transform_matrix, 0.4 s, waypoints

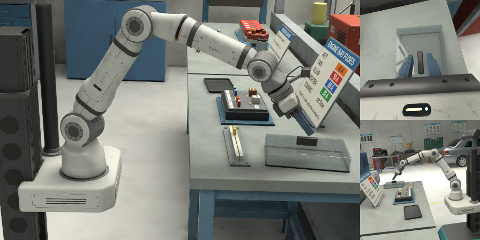R 731 -221 96, 63 -10 -77, -15 -99 0, 29. Base. Camera 312 -1574 607, 4 94 -34, 100 -3 3
matrix: 0.760 -0.154 0.632 0.731 -0.121 -0.988 -0.095 -0.221 0.639 -0.004 -0.769 0.096; gripper: 0.029
base: 0.000 0.000 0.000

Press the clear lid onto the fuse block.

matrix: 0.753 -0.164 0.637 0.730 -0.125 -0.987 -0.106 -0.221 0.646 0.000 -0.763 0.087
